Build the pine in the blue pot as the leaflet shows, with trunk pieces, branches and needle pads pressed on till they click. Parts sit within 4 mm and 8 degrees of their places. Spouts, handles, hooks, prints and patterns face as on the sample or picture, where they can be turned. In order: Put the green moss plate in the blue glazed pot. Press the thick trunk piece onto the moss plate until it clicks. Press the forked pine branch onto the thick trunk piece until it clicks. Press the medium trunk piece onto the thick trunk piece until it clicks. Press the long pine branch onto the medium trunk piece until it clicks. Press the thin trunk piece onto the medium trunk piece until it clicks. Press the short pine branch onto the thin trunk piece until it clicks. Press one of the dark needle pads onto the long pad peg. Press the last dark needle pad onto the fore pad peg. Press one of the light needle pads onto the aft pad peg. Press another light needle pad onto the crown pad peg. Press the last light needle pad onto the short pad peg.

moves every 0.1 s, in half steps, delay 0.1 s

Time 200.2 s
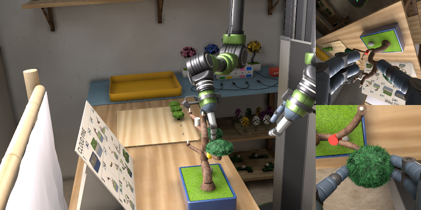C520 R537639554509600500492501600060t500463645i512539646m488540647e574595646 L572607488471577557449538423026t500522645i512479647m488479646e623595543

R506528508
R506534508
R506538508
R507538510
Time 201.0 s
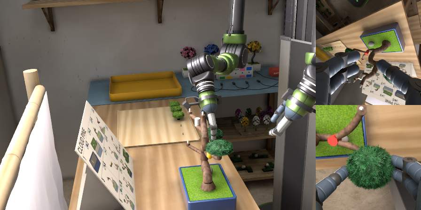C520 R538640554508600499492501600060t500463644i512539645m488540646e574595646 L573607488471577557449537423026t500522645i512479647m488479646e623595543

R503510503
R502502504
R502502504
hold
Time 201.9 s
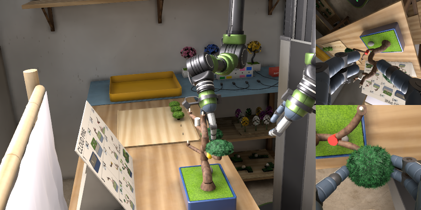C520 R537639554509600500492500600060t500463644i512539646m488540646e574596646 L572607488471577557449538423026t500522645i512479647m488479646e623595543

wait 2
Rt500517497i500486499m500486499
Rt500501500i500500501m500500501
Rt500499500i500501500m500501500
Rt500498500i500502500m500502500
Rt500497499i500503499m500503499
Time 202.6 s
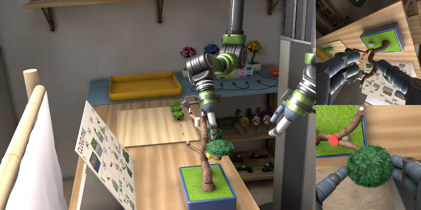C520 R537639554509600500491501600065t500460644i512542646m488543647e574595646 L572607488471577557449538423026t500522645i512479647m488479646e623595543

Rt500493500i500505499m500505499
R501488502i500504500m500504500
R499474503t500495501i500502500m500501500
R492458506501500502500t500498501i500500501
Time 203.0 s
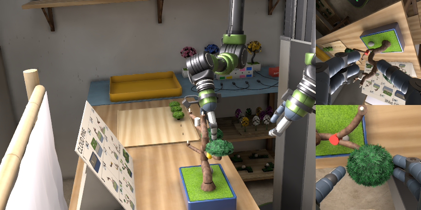C520 R537637554509600500491501600075t500454645i512546646m488547646e574595646 L572607488471577557449538423026t500522645i512479647m488479646e623595543

R483452511502498504500
R465462526506496508500m500499500
R448482541511494511500t500505500i500496500m500496500
R426512562516492517500i500495500m500495500
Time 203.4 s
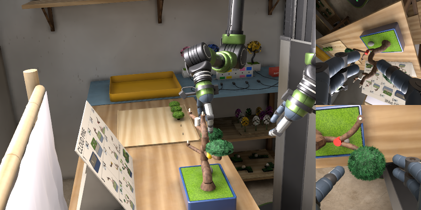C520 R532631557505600503490498599074t500454645i512545647m488545646e572595644 L572607488471577557449538423026t500522645i512479647m488479646e623595543

R412534579519490520500t500501500i500499500m500499500
R405550594522486521500t500508500i500494500m500493500
R406554602526482520500t500501500i500498500m500498500
R410552610526480520500t500508500i500494500m500494500
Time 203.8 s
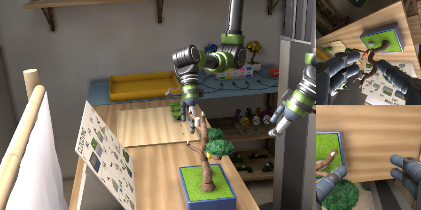C520 R514639574491598517482482597062t500460645i512539647m488540646e571595646 L572607488471577557449538423026t500522645i512479647m488479646e623595543

R414548615527478519500t500498500i500501500m500501500
R420544620527474517500i500501500m500501500
R427542624528472514500
R431540629529468512500
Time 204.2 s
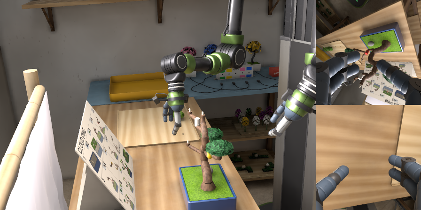C520 R501646592480594528472467590063t500459645i512540647m488540646e572596650 L572607488471577557449538423026t500522645i512479647m488479646e623595543

R437536633528464510500
R443532637529460507500
R449528641528458504500
R455528645527454502500
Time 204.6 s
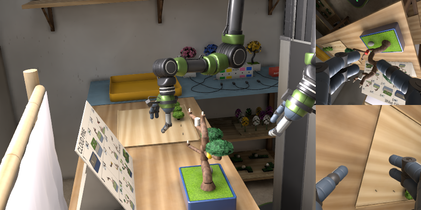C520 R489652618467587538452451573064t500459645i512540647m488540646e574596653 L572607488471577557449538423026t500522645i512479647m488479646e623595543

R462524646525450498500
R470522650526446494500
R477520651524442490500
R486518653522438486500
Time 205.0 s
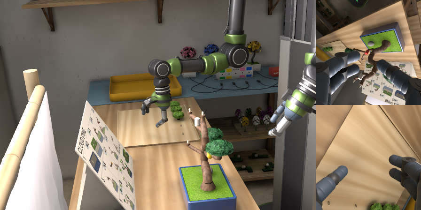C520 R484656641459583538433445550064t500459645i512540647m488540646e577596656 L572607488471577557449538423026t500522645i512479647m488479646e623595543

R495516654519436483500
R507516656517434478500
R515514654513434475500
R526512654512434471500
